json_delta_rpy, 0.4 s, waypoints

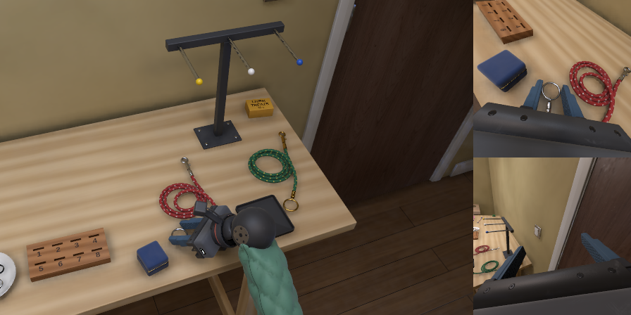R 830 -19 1373, 65 76 -7, 70 -56 43, 110. L 618 758 880, 59 51 -62, 65 -76 0, 37. Camera 13 980 1838, 59 -33 -73, -39 -91 9

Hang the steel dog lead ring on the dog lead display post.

{"right": {"position": {"x": -0.3, "y": 0.2, "z": 0.2}, "rotation": {"roll": 0.1, "pitch": -0.1, "yaw": 0.0}}, "left": {"position": {"x": 0.4, "y": -2.2, "z": 22.7}, "rotation": {"roll": 0.1, "pitch": 0.0, "yaw": 0.0}, "grip": 0.01}}
